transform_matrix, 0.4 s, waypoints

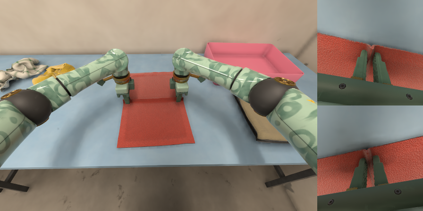R 620 -96 16, 1 -2 -100, -100 -7 -1, 13. L 608 149 16, -2 0 -100, 100 7 -2, 13. Base. Head 0 50. Camera 177 0 486, 64 0 -77, 0 -100 0
right matrix: 0.067 -0.998 0.011 0.620 -0.998 -0.067 -0.020 -0.096 0.021 -0.009 -1.000 0.016; gripper: 0.013
left matrix: -0.067 0.998 -0.020 0.608 0.998 0.067 0.000 0.149 0.001 -0.020 -1.000 0.016; gripper: 0.013
base: 0.000 0.000 0.000
head: -0.002 0.872

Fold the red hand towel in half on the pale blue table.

right matrix: 0.067 -0.998 0.007 0.620 -0.997 -0.067 -0.023 -0.097 0.024 -0.005 -1.000 0.011; gripper: 0.009
left matrix: -0.067 0.998 -0.020 0.608 0.998 0.067 -0.001 0.150 0.001 -0.020 -1.000 0.013; gripper: 0.009
